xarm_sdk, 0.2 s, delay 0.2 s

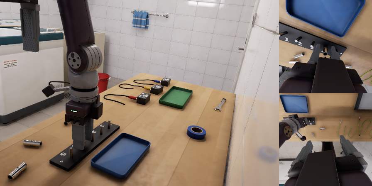R 411 -51 1148, 0 0 -100, 0 -100 0, 94. L 467 108 890, 0 1 -100, 0 -100 -1, 36. Camera 702 -361 1232, -19 92 -35, 97 24 11
right.set_servo_cartesian([410.6, -50.6, 1148.3, 179.9, 0.1, 0.0])
right.set_gripper_position(850)
left.set_servo_cartesian([467.4, 107.8, 889.5, -179.6, 0.3, 0.1])
left.set_gripper_position(326)

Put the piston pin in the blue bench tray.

right.set_servo_cartesian([410.4, -50.5, 1148.4, 179.9, 0.1, 0.0])
left.set_servo_cartesian([467.0, 107.4, 889.6, -179.7, 0.1, 0.1])
left.set_gripper_position(1)
